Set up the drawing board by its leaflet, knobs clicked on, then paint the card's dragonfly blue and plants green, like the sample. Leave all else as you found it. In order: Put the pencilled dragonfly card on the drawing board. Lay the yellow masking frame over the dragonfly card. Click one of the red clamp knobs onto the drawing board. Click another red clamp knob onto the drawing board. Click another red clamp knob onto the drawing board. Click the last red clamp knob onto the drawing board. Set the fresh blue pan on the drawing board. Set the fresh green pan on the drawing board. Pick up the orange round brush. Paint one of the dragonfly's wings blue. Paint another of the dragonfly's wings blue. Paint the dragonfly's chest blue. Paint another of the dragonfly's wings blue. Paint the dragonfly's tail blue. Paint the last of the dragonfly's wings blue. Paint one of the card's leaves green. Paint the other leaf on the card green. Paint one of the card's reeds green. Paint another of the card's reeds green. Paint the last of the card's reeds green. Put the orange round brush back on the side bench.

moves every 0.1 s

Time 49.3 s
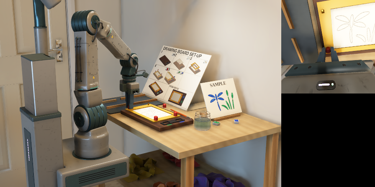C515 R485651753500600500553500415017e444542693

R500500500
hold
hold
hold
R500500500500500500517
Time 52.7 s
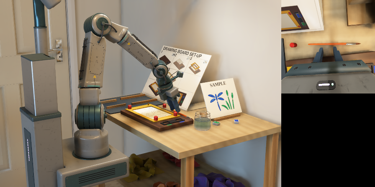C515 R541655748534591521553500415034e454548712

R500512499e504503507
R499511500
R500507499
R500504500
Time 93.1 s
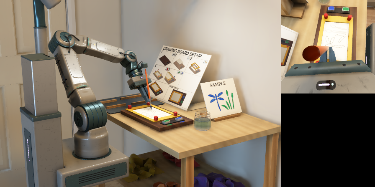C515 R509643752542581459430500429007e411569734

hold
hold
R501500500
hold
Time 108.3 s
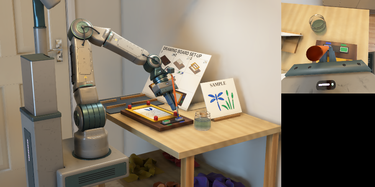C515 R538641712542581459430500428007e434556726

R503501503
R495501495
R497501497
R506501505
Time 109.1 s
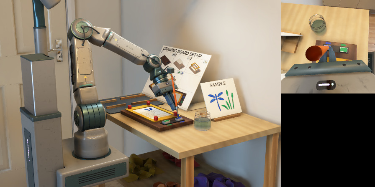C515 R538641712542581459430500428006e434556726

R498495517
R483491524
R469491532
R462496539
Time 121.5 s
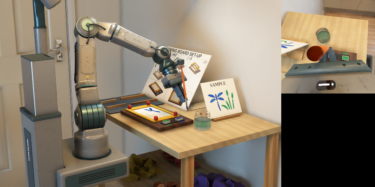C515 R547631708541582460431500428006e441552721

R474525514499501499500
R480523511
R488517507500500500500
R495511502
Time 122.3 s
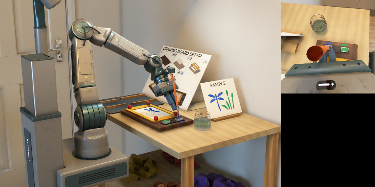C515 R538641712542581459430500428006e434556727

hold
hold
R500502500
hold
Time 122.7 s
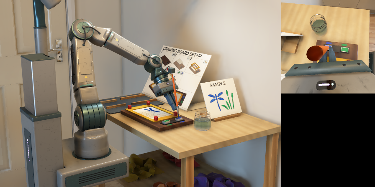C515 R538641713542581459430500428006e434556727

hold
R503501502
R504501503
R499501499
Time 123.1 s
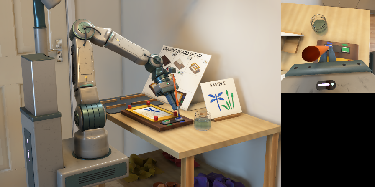C515 R539641713542581459430500429006e435556728

R493501494
R498501498
R506501505
R503501502
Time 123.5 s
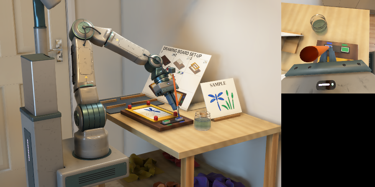C515 R539641713542581459430500429006e435556727

R495501495
R497501497
R506501505
R503501503
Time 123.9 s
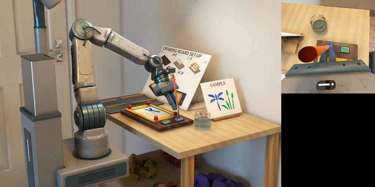C515 R539641713542581459430500429006e435556727

R494501495
R495501496
R502500504
R495495514
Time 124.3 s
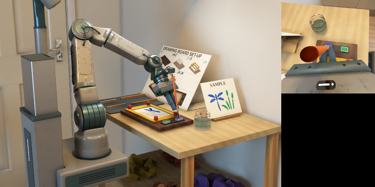C515 R538641713542581459430500429006e434556727

R478490519
R460491525e463502491
R452496530e458506491
R448500533
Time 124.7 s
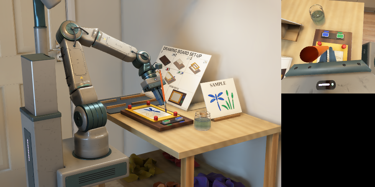C515 R522638724543581459430501428006e421557724

R447502532
R450505530
R456507527
R464508523
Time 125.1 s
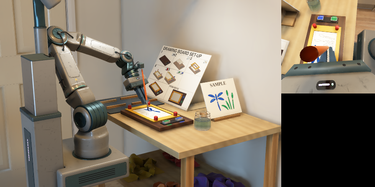C515 R505640735543581459430500428006e405563722

R471509518
R483510511
R493509504
hold
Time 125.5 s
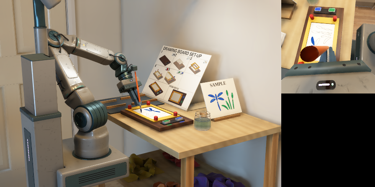C515 R497644740542581459430500428006e401566722

hold
R504501502
R507501505
R509501507
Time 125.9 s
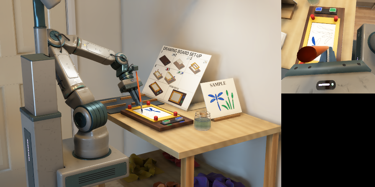C515 R498644741542581458430500429006e402566723

R509501508
R510501508
R510501508
R510501508
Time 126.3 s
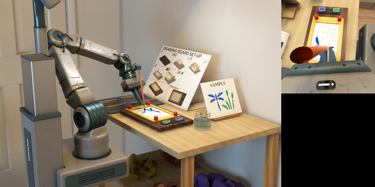C515 R502644744542581458430500429006e404567727

R510501508e510498506
R510501508
R509501507
R502501502
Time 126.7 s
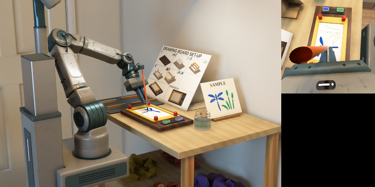C515 R505644747542581458430500429006e408567730

R494501497
R490501493
R490501492500500501500
R491501492
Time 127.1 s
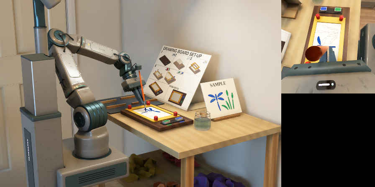C515 R502644745543581459430501428006e405566727

R491501492
R491501492
R493501493
R496501495
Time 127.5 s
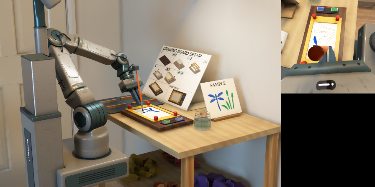C515 R499644742543581459430500428006e403566724

hold
hold
hold
R500498499
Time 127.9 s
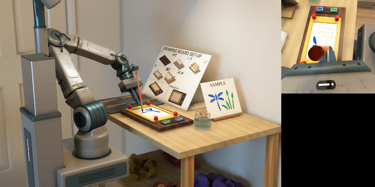C515 R498644742542581459430500428006e402566723

R501495499
R509495498
R517496496
R521498495
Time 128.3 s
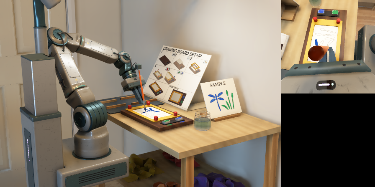C515 R503642741542581459430500429006e405565724

R521499495
R521501496
R521503496
R514505498
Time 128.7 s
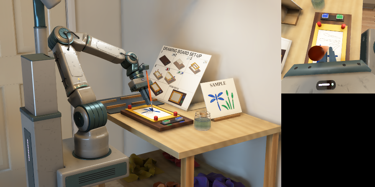C515 R511643739542581459430500429006e411564728

R505505499
R501503503
R502502507
R502501510
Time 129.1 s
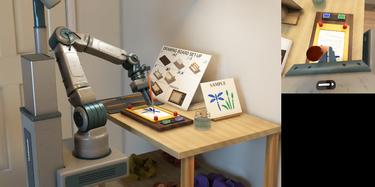C515 R512644740542581458430500429006e412565730

R500501510
R498501510
R497501510
R496501510
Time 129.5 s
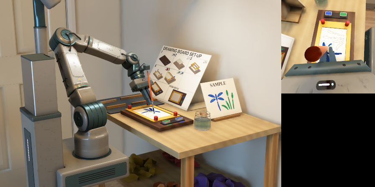C515 R511644744542581458430500429006e412566732

R495501508
R493501507
R493500506
R495498504
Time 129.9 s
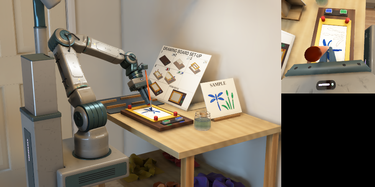C515 R509644747542581459430500428006e411567732

R498495500
R502495492
R504497485
R506500482
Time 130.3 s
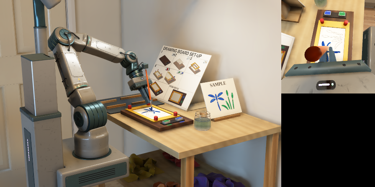C515 R510642743542581459430500428006e411565730

R506501483
R504504489
R501505496
R499504503
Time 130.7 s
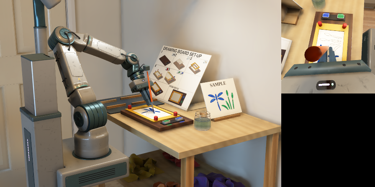C515 R511644740542581459430500428006e412564729

R498502506
R497501509
R497501509
R497501510
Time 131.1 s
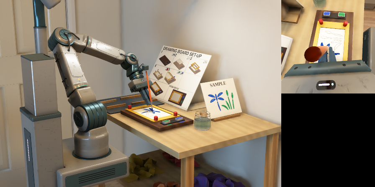C515 R510644743542580458430500429006e411566730

R498501510
R498501510
R498500509
R499498506
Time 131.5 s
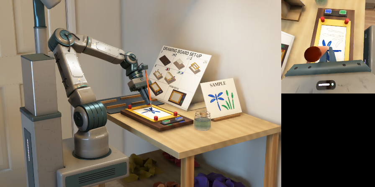C515 R509644746542581459430500429006e411567732

R500495501
R504496489
R507499481
R506503484
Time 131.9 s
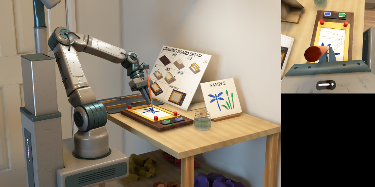C515 R511643742542581459430500428006e412565730

R502504494
R499503503
R498502508
R498501510
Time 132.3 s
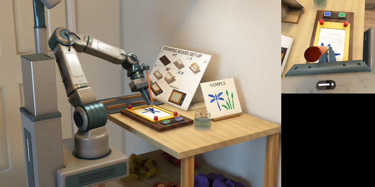C515 R511644743542581458430500429006e412565731

R497501510
R498501507
hold
hold
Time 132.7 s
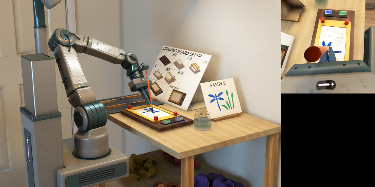C515 R510644745542581458430500429006e411566732

hold
R505486497
R511472491
R523465480501500501500
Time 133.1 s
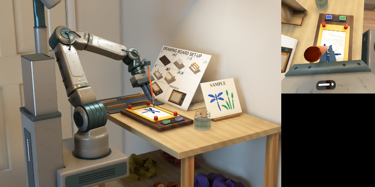C515 R513637743542581459430500428006e413564729

R534470471501500501500
R544479463502500502500e534479486
R550487458502500502500e541480488
R553491456502500502500e544483489
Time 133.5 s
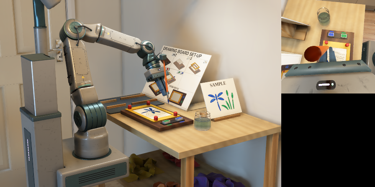C515 R528629730539583461430500428006e426556723

R552492457502500501500e545486489
R552493456502500501500
R552493456502500501500
R549495460502500501500
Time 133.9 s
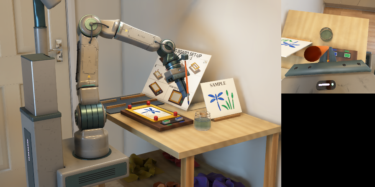C515 R552626709537586464430500429006e445551719

R543497464501500501500
R535499471
R528501478501499500500
R516501488
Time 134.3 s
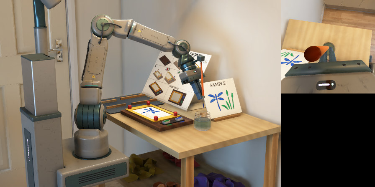C515 R565626698536587465430500428006e459550717

R506500495
R500500500500500500500
hold
hold
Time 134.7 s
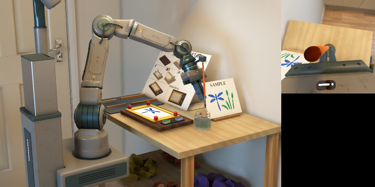C515 R566626698536587465430500428006e460550716

R500509499
R501518499
R502526498
R502529498
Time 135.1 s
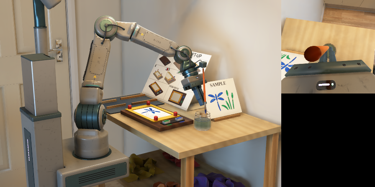C515 R566634697536587465430500428006e462552719

R502531498
R502528500
R503519503
R504510505
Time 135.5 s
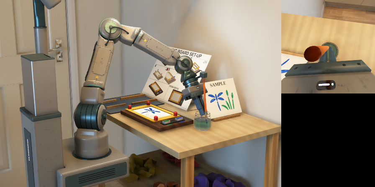C515 R567643698536587465430500428006e466555723

R498504498
R493501492
R497499497
R506499506
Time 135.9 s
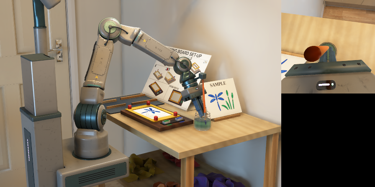C515 R567644697536587466430500428006e466554722

R503500503
R494500494
R497499497
R506500506
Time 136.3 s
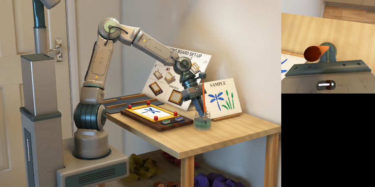C515 R567644697536587466430500428006e466554722

R503501503
R494500493
R497499497
R506500506
